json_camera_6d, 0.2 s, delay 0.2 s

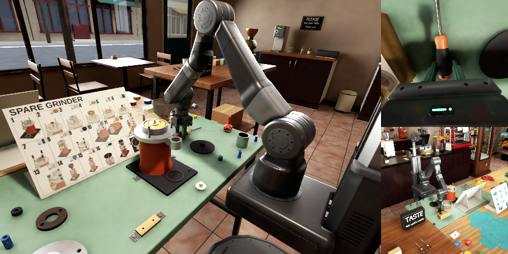R -53 43 1066, -9 88 47, 72 38 -59, 36. Base. Camera 515, 5 -90 -43
{"arm": {"position": [-0.053, 0.043, 1.066], "rotation": [0.693, -0.281, 0.664, 0.716, 0.381, -0.585], "gripper": 0.036}, "base": [0.000, 0.000, 0.000]}

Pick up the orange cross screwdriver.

{"arm": {"position": [-0.052, 0.039, 1.063], "rotation": [0.693, -0.281, 0.664, 0.716, 0.381, -0.585], "gripper": 0.031}, "base": [0.000, 0.000, 0.000]}
